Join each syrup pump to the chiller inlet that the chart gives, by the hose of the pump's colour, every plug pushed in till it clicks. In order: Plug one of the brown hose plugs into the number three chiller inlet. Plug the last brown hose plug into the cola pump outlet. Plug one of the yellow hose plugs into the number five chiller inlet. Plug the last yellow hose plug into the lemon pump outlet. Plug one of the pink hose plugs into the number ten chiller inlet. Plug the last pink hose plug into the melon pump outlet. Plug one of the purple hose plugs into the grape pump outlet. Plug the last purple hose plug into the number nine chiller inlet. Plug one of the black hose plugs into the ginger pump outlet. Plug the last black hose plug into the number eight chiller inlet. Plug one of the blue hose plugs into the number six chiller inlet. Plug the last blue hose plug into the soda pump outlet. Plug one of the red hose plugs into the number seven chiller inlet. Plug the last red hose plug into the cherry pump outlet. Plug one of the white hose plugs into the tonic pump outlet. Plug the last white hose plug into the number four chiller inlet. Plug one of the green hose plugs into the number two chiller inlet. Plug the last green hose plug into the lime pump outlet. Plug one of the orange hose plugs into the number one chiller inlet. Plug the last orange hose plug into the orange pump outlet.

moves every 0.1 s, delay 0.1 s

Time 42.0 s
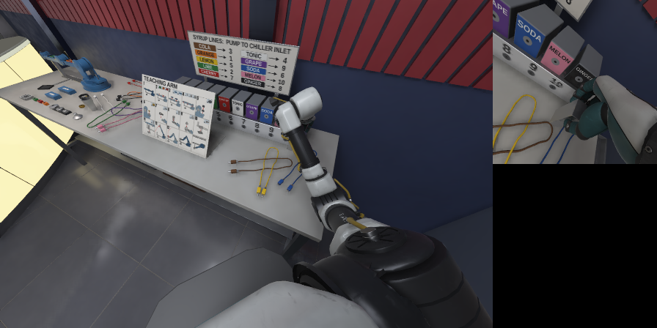C550 R552612385500600501547500588031t515524624i521570625m504570625r488564622l472574609e561613303 E475548

R552498497499521498500l500498500
R550499505499518498500
R550499513498514499500
R545501522
R542501530500500500500l501498500
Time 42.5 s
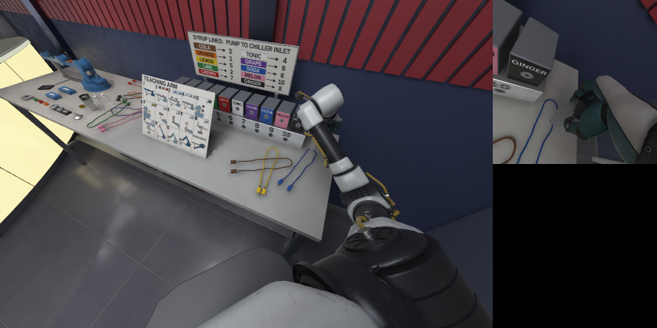C550 R578613387501600498571500570031t515524624i521570625m504570625r488564622l472572609e579603301 E475548

R536503536501492501500
R532505539502486501500
R529508540502481500500
R526511539502478500500
R521515534502475500500
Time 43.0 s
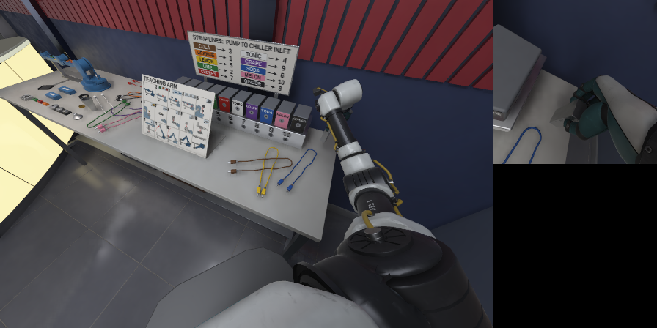C550 R595617406500600498556502583031t515524624i521570625m504570625r488564622l473570609e579595308 E475548

R516516528502475499500
R510514518502480499500
R503509509502486499500
R499504502
R498499500
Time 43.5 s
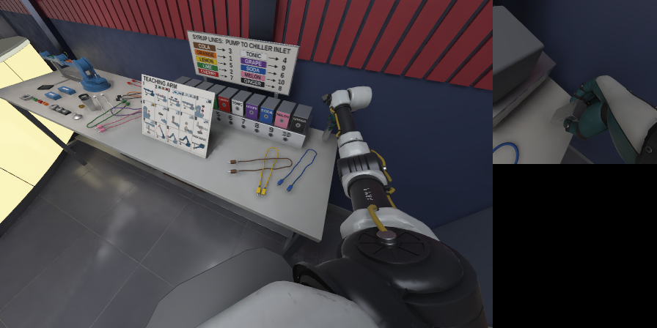C550 R602624416500600500527500596031t515524624i521570625m504570625r488564622l473570609e574588316 E475548

hold
hold
hold
R499506497500499500500
R499513496
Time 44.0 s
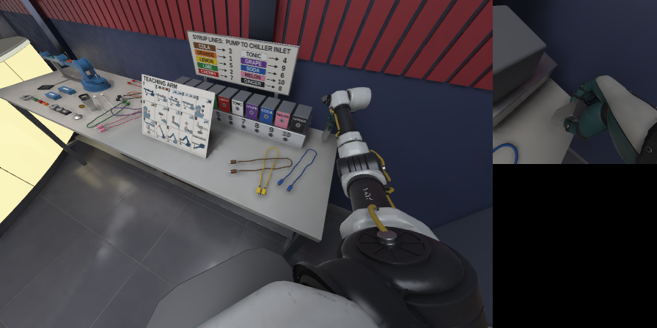C550 R602625417500600500526500597031t515524624i521570625m504570625r488564622l473570609e573588316 E475548

R498510496
R499499498
R499494498
hold
hold
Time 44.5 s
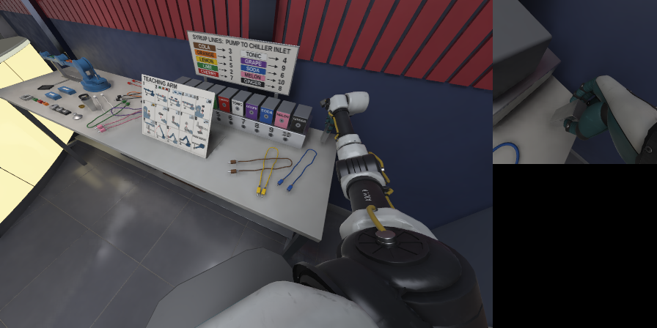C550 R601628416500600500525500597031t515524624i521570625m504570625r488564622l473570609e573590316 E475548

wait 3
R499496497
hold
hold
R499497497
hold
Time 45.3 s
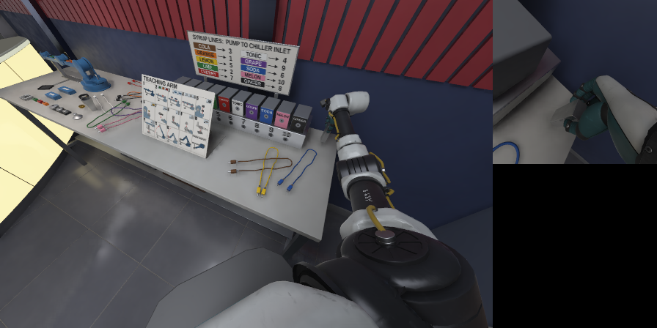C550 R602628416500600500525500597031t515524624i521570625m504570625r488564622l473570609e574590315 E475548

hold
R499498498
R499500499
R499502499
R499503498500501500500
R499503498
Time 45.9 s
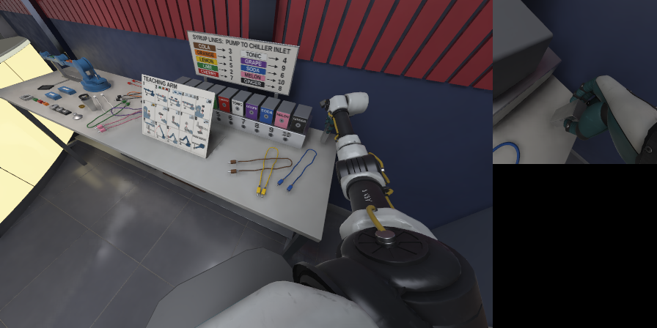C550 R601629417500600500525500597031t515524624i521570625m504570625r488564622l473570609e573590316 E475548

R499503497
hold
hold
hold
R499499498t501519495i499488497l500499500
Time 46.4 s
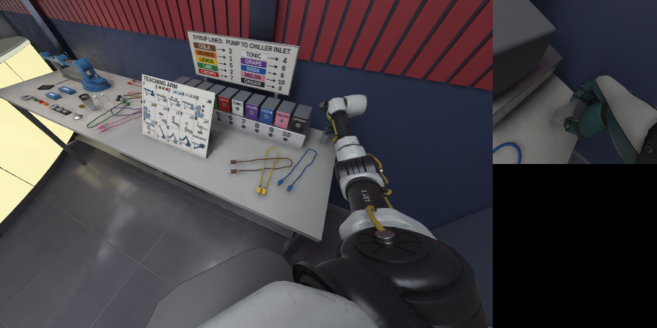C550 R601631416500600500526500597031t515524624i521570625m504570625r488564622l473570609e573591316 E475548

Rt500509498i500495499m500496499
Rt500499500i500501500m500501500l500501500
Rt500498500i500503500m500503500r500503500l500504500
Rt500496500i500504500m500505500r500505500l500506500
Rt500487500i500513500m500512500r500518500l500514500
Rt500486500i500511500m500512500r500517500l500510500
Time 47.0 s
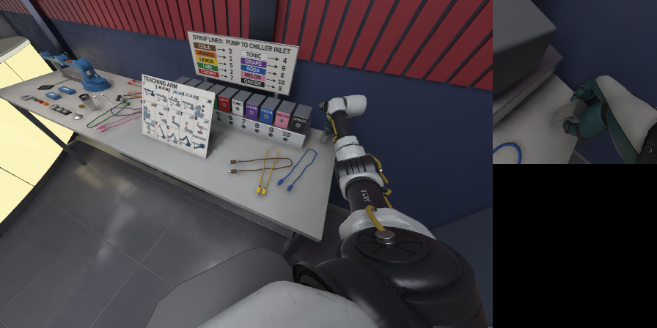C550 R601631416500600500526500597037t515521624i521573625m504573625r488566622l473573609e573590316 E475548

Rt500491500m500508500r500513500
Rl500504500
hold
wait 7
R500491498
R499482498
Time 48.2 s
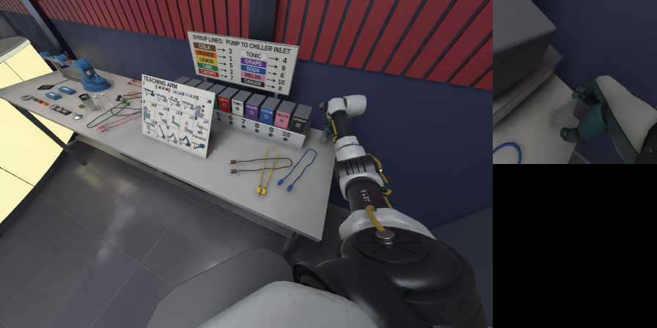C550 R601631416500600500526500597061t515509624i521584625m504585626r488584622l473587609e573591316 E475548

R499475498
R499473498
R500473498
R499474499
R499481498
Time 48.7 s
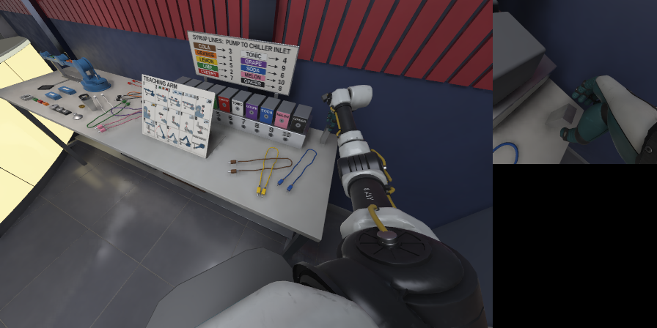C550 R601621417500600500526500597061t515509624i521584625m504585626r488584622l473587609e574588317 E475548

hold
hold
hold
R495488490499498501500
R489479480497496502500
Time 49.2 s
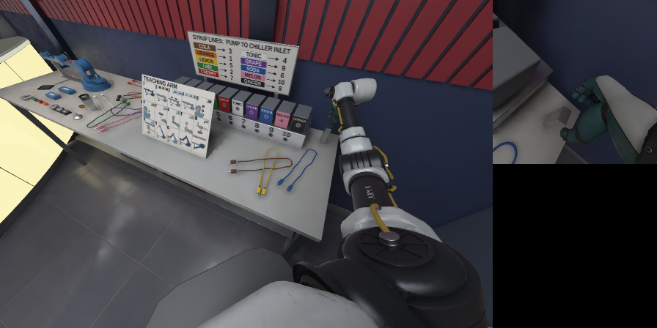C550 R601617417500600500526500597061t515509624i521584625m504585626r488584622l473587609e574586317 E475548

R480479465490489505500
R471489454484482509500
R464499450480477510500
R460506451480475510500
R455509455482474511500
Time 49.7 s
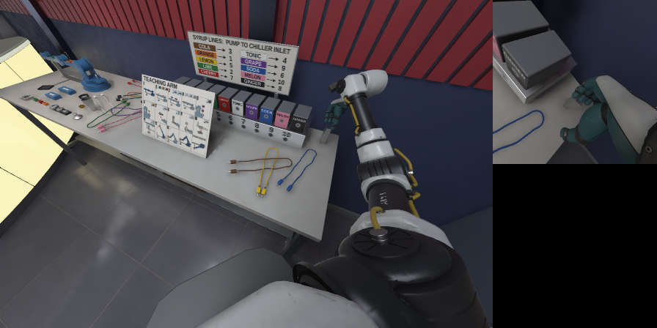C550 R590612400493598481504520598061t515509624i521584625m504585626r488584622l473587609e585586310 E475548

R451509459485473512500
R453507467490475511500
R459505474493479510500
R474502484496487507500
hold
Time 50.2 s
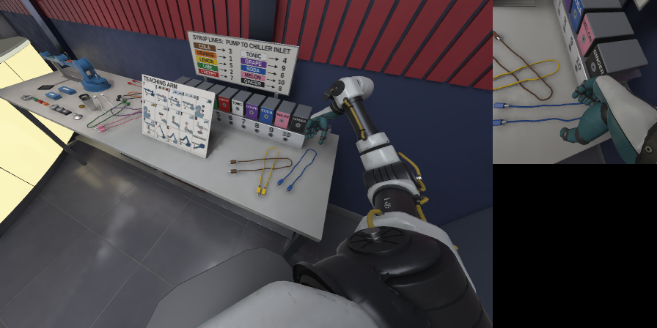C550 R568616381491590456460537584061t515509624i521584625m504585626r488584622l473587609e588587306 E475548

hold
hold
hold
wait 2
R499499500
hold
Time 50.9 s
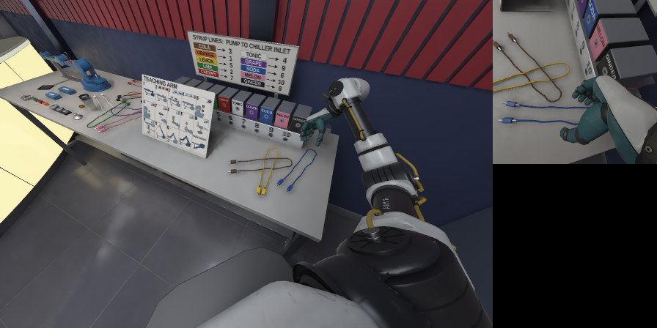C550 R566616380490588454455537581061t515509624i521584625m504585626r488584622l473587609e588588306 E475548

hold
hold
R499498498 B500500499
B503505491
B509512475
B516521457
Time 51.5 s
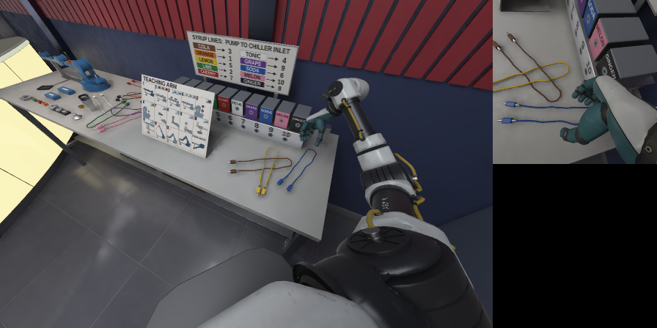C550 R566617380490588454455537581061t515509624i521584625m504585626r488584622l473587609e587588306 E475548

B522527443
B526532433
B527532431
B526531433
B522527442
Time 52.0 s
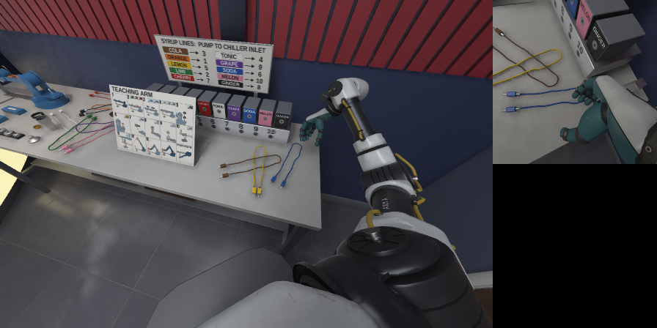C550 R565616380490589455455537581061t515509624i521584625m504585626r488584622l473587609e588588307 E475548

B517522454
B510513472
hold
hold
R501499498
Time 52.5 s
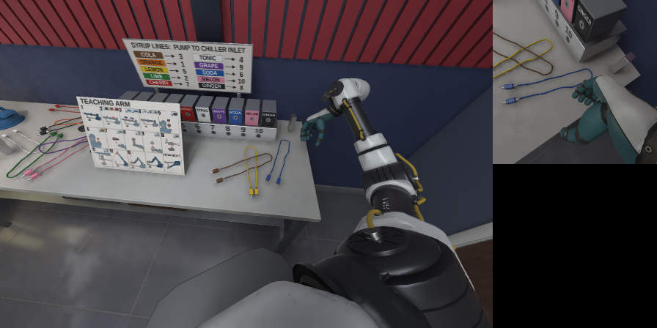C550 R567616380490588454455537581061t515509624i521584625m504585626r488584622l473587609e589588306 E475548

hold
hold
hold
hold
hold
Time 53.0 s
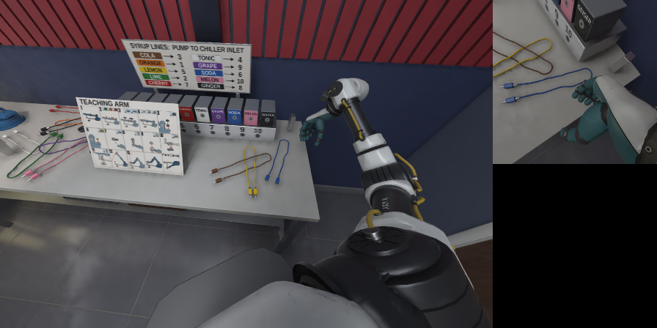C550 R565617380490588454455537581061t515509624i521584625m504585626r488584622l473587609e587588306 E475548

hold
Ri500501500m500499500
Rt500497501i499505501m500490497r500497499
Rt500489501i497513501m501471483r500477491l502487500
Rt500483499i496517499m502464465r501462473l505462489
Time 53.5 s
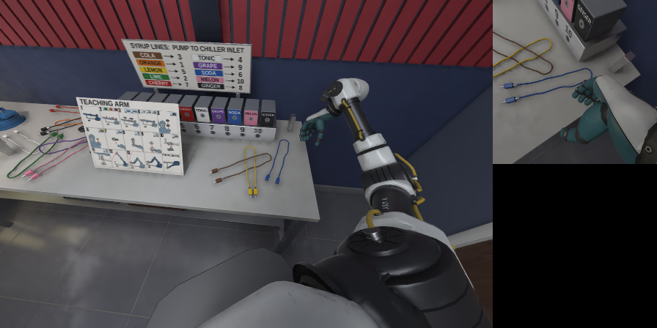C550 R566617380490588454455537581061t515508625i521586626m504581625r488584622l473587609e587588306 E475548

Rt500484498i496514497m502475460r502463452l506455468
Rt500490498m501489472r502481461l503471454
Rr501496479l501492467
Rm500498493r501500492l501500486
Rm501500496r500500495l501500495
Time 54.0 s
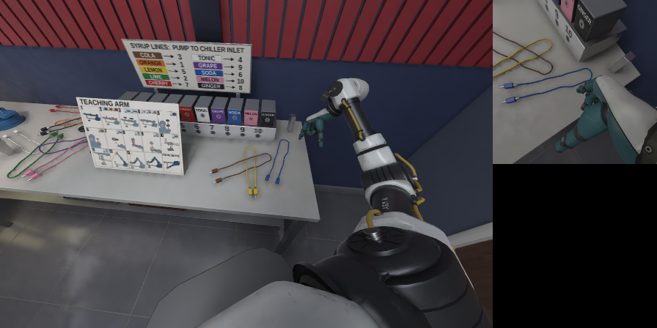C550 R566617380490588454455537581070t515488623i516603625m506544580r490540573l478538569e587588306 E475548

R494500496500497501500t500509501i499490500l500500496
R482504490500491504500t500511501i499488500m500500499
R467508483500484508500t500514501i500488500
R454512475501477513500t500512500i500489500
R445515469501474517500t500512500i500487500
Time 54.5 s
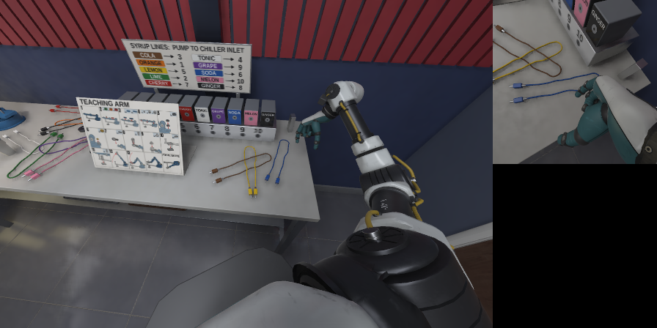C550 R559619377490588453444534575052t515500624i515590625m506543574r490540567l479539559e587590305 E475548

R443517465501474519500t500512500i500488500
R446521464501478520500t500512500i500488500
R452531465500484520500t500510500i500493500
R463537470499491517500t500509500i500495500
R477535480499496512500t500499500i500497500
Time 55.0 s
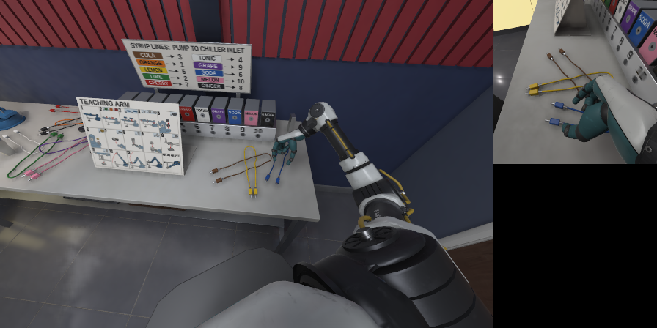C550 R533630361483585450412510547025t515518625i515572625m506543574r490540567l479539559e585600300 E475548

R489525490500500506500t500506499i501489498m500500499r500501498l500501499
R496512497t500501500i500499500m500501500r500501500l500501500
R499503499500501501500t501510498i501493498m500500499r500500499l501500500
R500498499t500501500i499503501m500500501r500500501l501500501
Rt500504499i500496499m501500500r500500499
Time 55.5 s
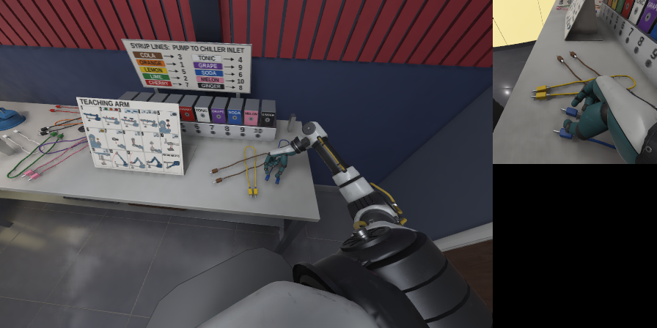C550 R526641356475582449410500544015t515525624i516566625m506544574r490540566l479539559e583606295 E475548

R499499499t499498501i499504501m500500501r500500501
R495504500
R490510502500501499500
R490509502
hold
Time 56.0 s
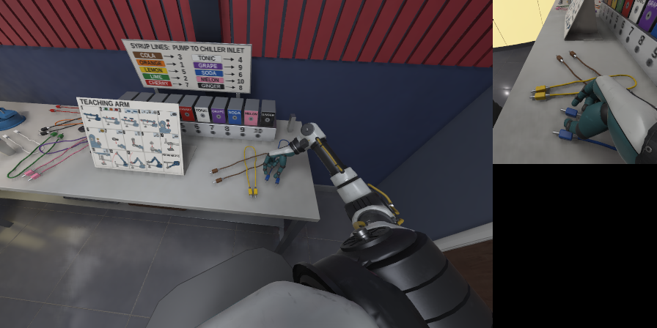C550 R525642356474582449410500545015t515525624i515568625m506543574r490540567l479539560e581608295 E475548

hold
hold
hold
hold
R499500499
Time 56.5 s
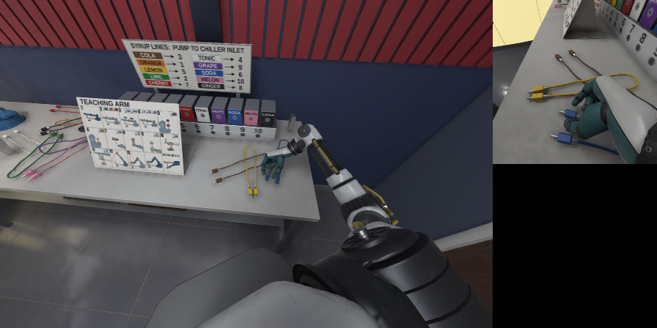C550 R523644357475582449411501545016t515525624i515568625m506543574r490540567l479539560e579609295 E475548

R499503499500501501500
R499505499
R500505499
R500504499
R499504498
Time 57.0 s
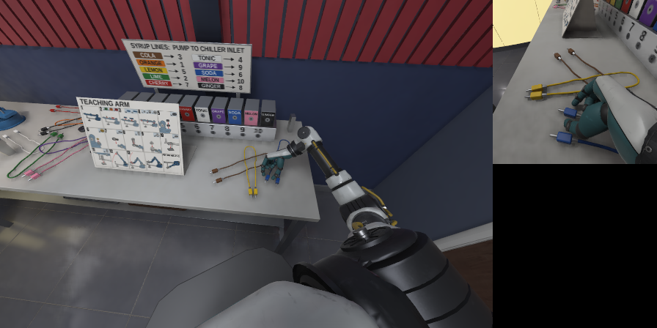C550 R523646357473582449411500546016t515525624i515568625m506543574r490540567l479539560e579610295 E475548

R499505498
R499504499
R499498499r500500499
hold
hold
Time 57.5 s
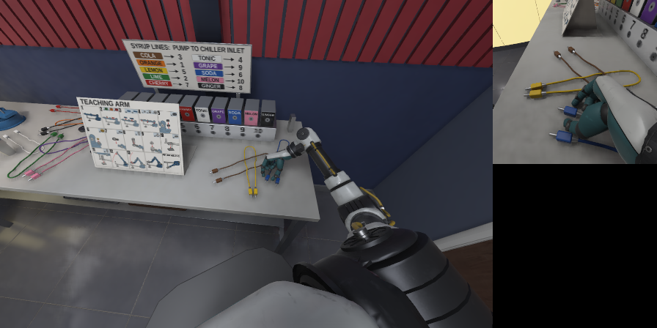C550 R523648357474582449411500546016t515525624i515568625m506543574r490540566l479539560e578610295 E475548

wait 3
R500500499501500500500
R500502499
hold
hold
Rt499505500i500495500
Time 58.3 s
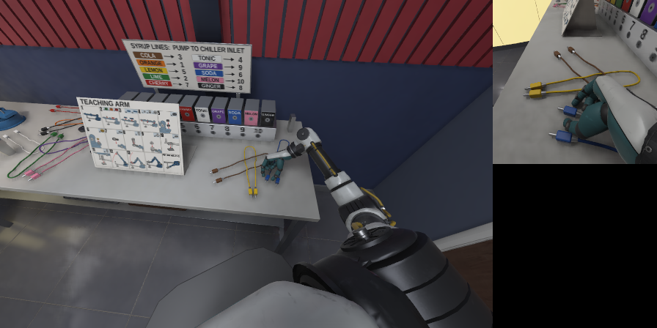C550 R524648357473582450411499546016t516525624i515568625m506543574r490540566l479539560e578610295 E475548

hold
Ri500494500
Rt498505500i500494500
Ri500494500
R500502498t498505500i500493500
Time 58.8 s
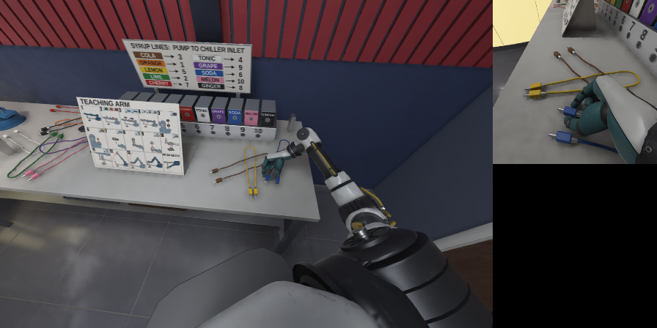C550 R523648357473582450411499546008t517530625i516562626m506543574r490540566l479539560e578610295 E475548

Rt499506500i501493500
Rt499504499i501493499
Rt500514495i503485494m500500499r500500499l500500499
Rt501526489i505473487m500500497r500500497l500500497
Rt502536482i506466480
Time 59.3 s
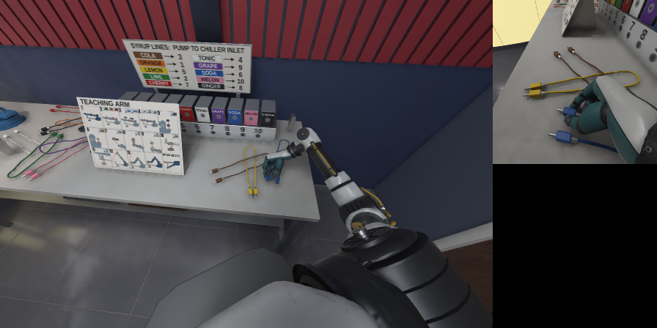C550 R524648357473582450411499546003t517533625i517557626m506543574r490540565l479539559e578610295 E475548

Rt502535483i506467481m500500497r500500497l501500497
Rt503535483m500500497r500500497
Rm500500497r500500497l501500498
Rm500500497r500500497l500500498
hold
R499494498500499499500m500500497r500501497l500500498
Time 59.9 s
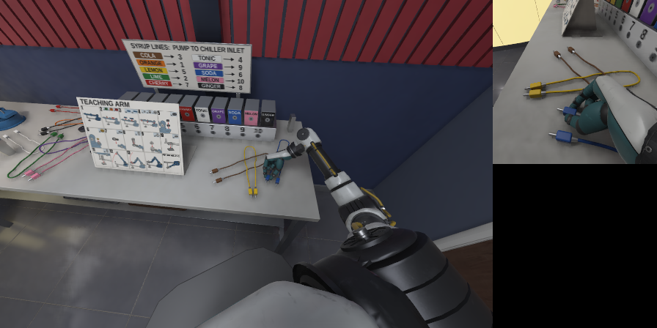C550 R523648357473582450411499546002t517534624i516557626m506544568r490540560l479540554e578610295 E475548

R499482499
R498463501502496498500t502531486i506469484m500500497l500501498
R498447502505492497500t501524491i504476489m500500497r499501498
R498438504508490495500t500518494i503481493
R498436505510490494500t501522492i504478491m500501498r499501499l500501499
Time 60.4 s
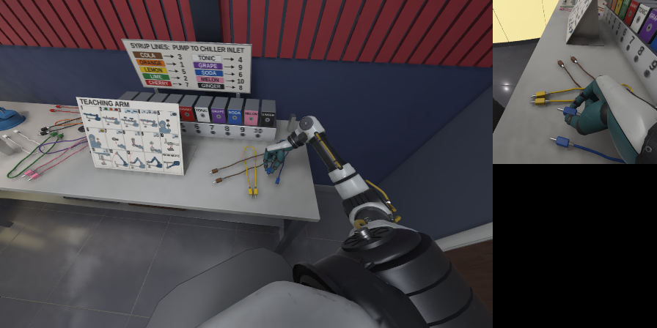C550 R523636357478584451409500541002t517534624i516557626m506544564r490541557l479540552e580606297 E475548

R498437506511492494500t502526489i505474488r500502499
R499438507512495495500t503529488i506471486
R499437507513497495500t502527489i505473487l500501500
R500438506514498496500t501519493i504480492
R500437506516499496500i504481492
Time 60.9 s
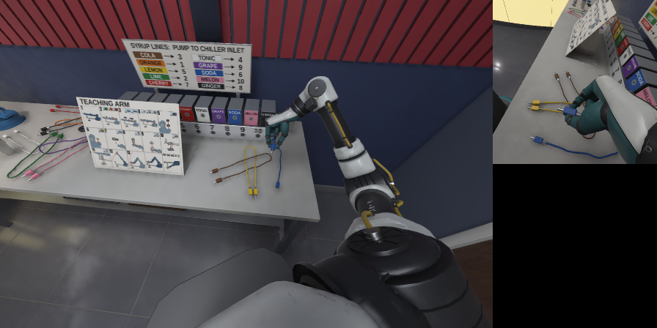C550 R524602362493595469405503530003t516534624i516557626m506545562r490543555l478542551e580596308 E475548

R500438506516501497500t501517495i501482493
R501437506517503498500
R501438505517505500500t505519494i499481492
R501438505518506501500t506518494i502483493
R501439504517507502500t505518494
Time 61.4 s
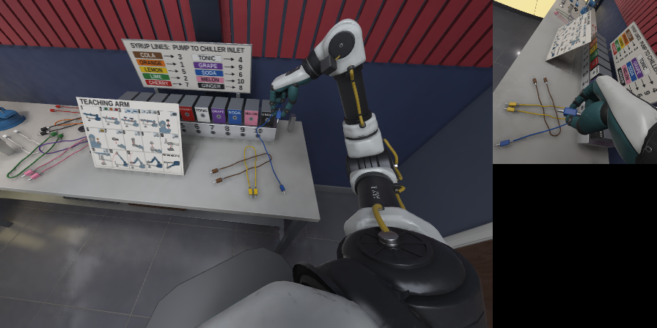C550 R524575366496600495406498533003t515533625i516557626m506545562r490543555l478542551e578584316 E475548

R502438502518507503500t503518494
R502439501518508505500t501520493i501481493
R504438499519509506500t501518493i501483493
R505439498518510506500t501520493i503482493
R506438495519511506500t501517494i503483493
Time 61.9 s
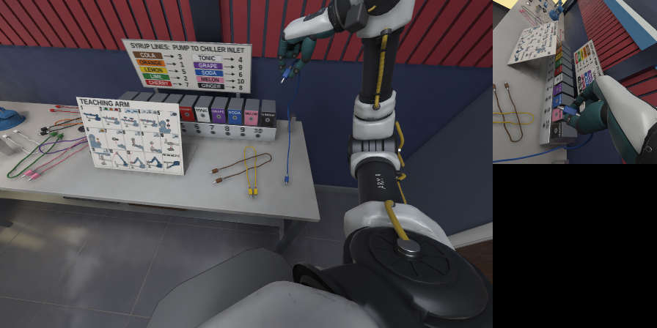C550 R526542369491595530413478543003t518534625i516558626m506545562r490543555l478542551e575574322 E475548

R506439493519512507500t501521492i503479491
R508440490520513509500t502524490i504476489
R509441487521514510500t502527488i505473487
R511442483522515511500t501530487i506470485
R512444480522515513500t501532485i507467482
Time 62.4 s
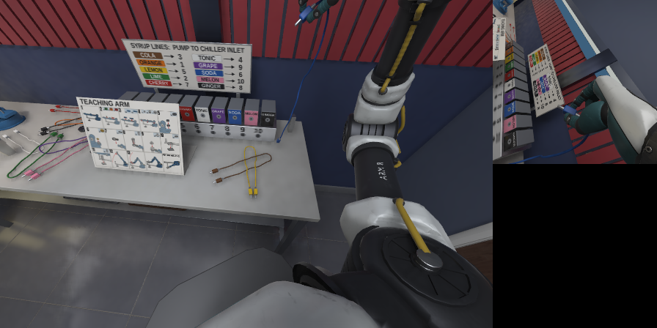C550 R531511367488577562429450549002t519534624i516558626m506545562r490543555l478542551e570564327 E475548

R512448479520515514500t501534484i507466481
R511455480518513514500
R507469485513509511500
R503484492
hold
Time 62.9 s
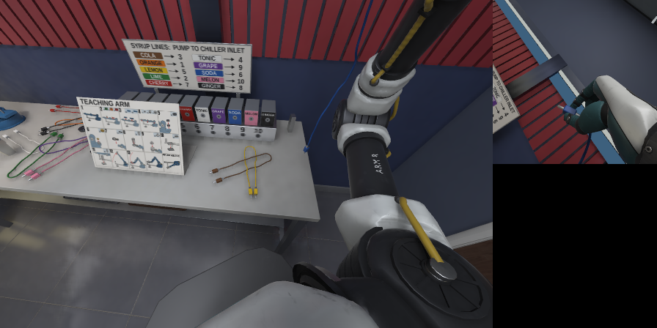C550 R537490359489553584453423543002t519534624i516557626m506545562r490543555l478542551e562557331 E475548

Rt499527488i506472486
Rt498519493i504479492m500501499l500500499
Rt497516494i503482493m500501500
hold
Rm500500501l501500500
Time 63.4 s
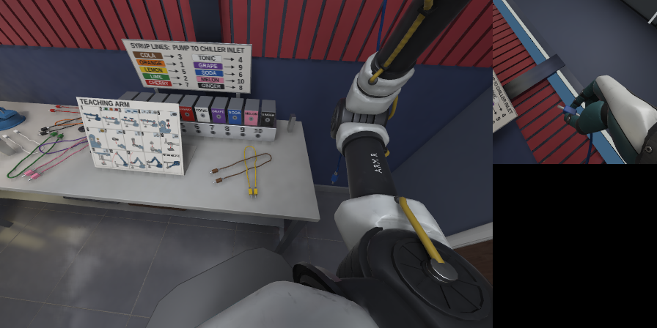C550 R537490359490553584453423543003t518534624i516558626m506546562r490543555l478542550e561557331 E475548

R497497499
hold
hold
R498498498
R499498498501500500500
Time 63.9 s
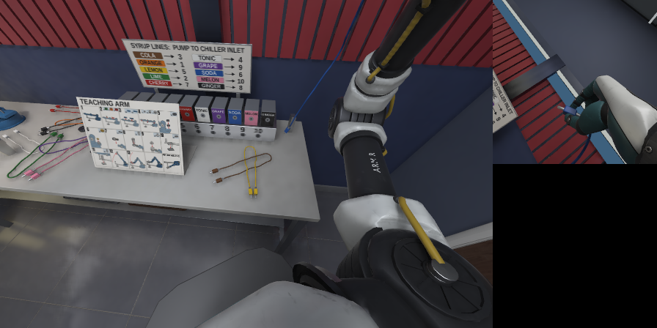C550 R536489359490553584453423543003t518534624i516558626m506545562r490543555l478542550e560557331 E475548

hold
hold
B500502503
B502510515
R496497498 B505523533
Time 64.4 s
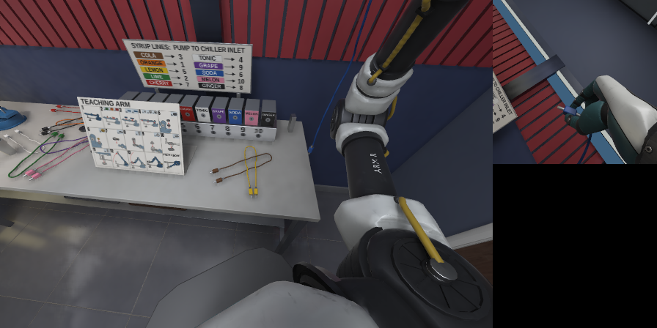C550 R536490359489553584453423542003t517534624i516558626m506545562r490543555l478542550e561557331 E475548

B507535550
B507543560
Rt498516495l500500501 B507545563
B507541558
B506531545
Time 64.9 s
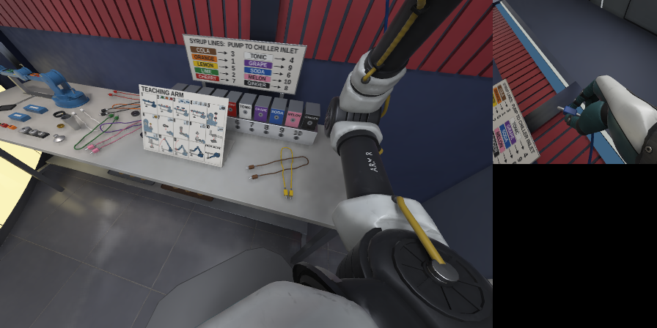C550 R535490358489553584452423542003t517534624i516558626m506545562r490543555l478542550e558557331 E475548

B503517526
B502509514
B506511519
B511522535
B516534551
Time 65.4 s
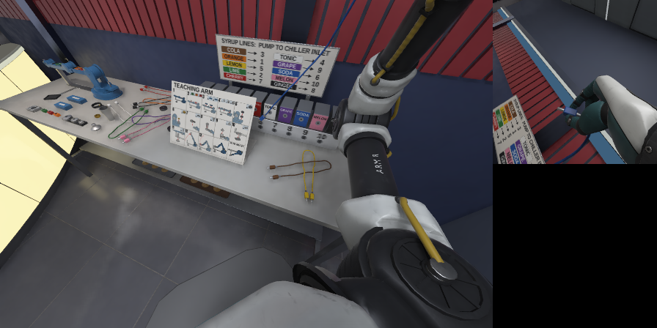C550 R537490359489552585454422542004t516533624i516557626m506545562r490543555l478542551e562557330 E475548

Rt501519493i504481492 B518541560
Rt502523492i505477490 B519542562
Rt501517494i502482493 B517537556
Ri502483493 B513527541
Rt501518494i503482493 B506514522
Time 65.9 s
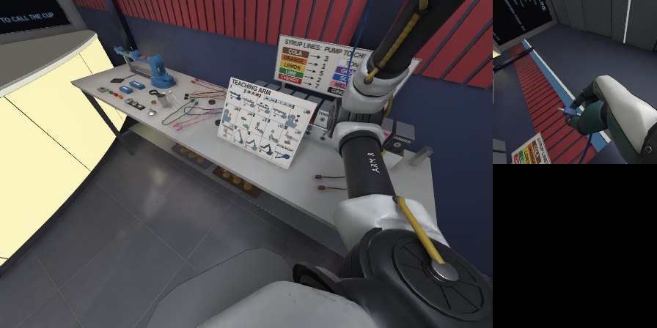C550 R536489359490553584452423542004t516533624i516557626m506545562r490543555l478542551e565557330 E475548

Rt502520493i504480492
Rt501518494i503483493
hold
Rt502518494
hold
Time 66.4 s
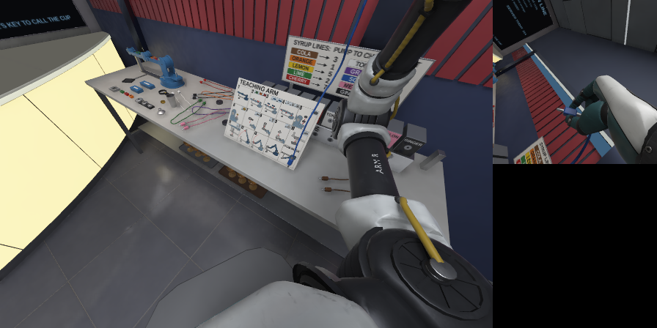C550 R537490359490553584453423542004t515533624i516557626m506545562r490543555l478542551e561557331 E475548

hold
hold
hold
hold
hold
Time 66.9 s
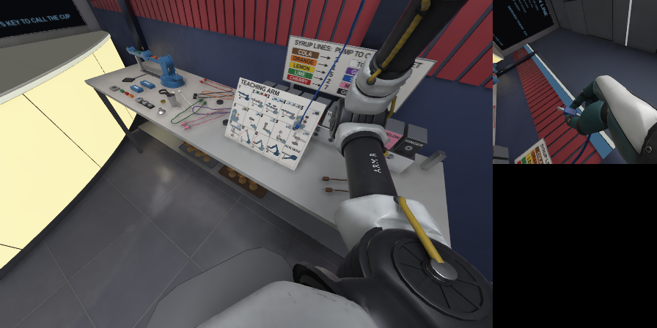C550 R536489359490553584453423542004t516533625i516557626m506545562r490543555l478542551e561557331 E475548

hold
hold
hold
hold
hold
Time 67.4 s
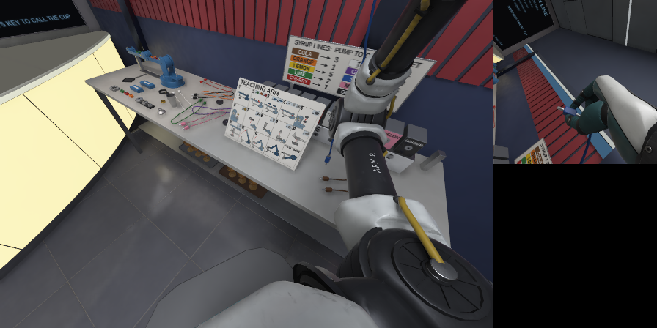C550 R536489359490553584453423542004t517533625i516557626m506545562r490543555l478542551e560557331 E475548

hold
hold
hold
hold
hold
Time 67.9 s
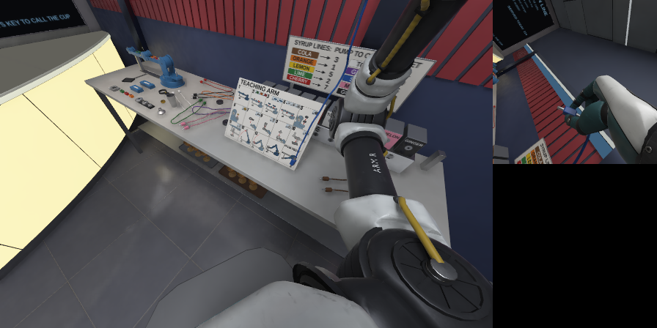C550 R536489359490553584453423542004t517533625i516557626m506545562r490543555l478542551e561557331 E475548

hold
hold
hold
hold
hold
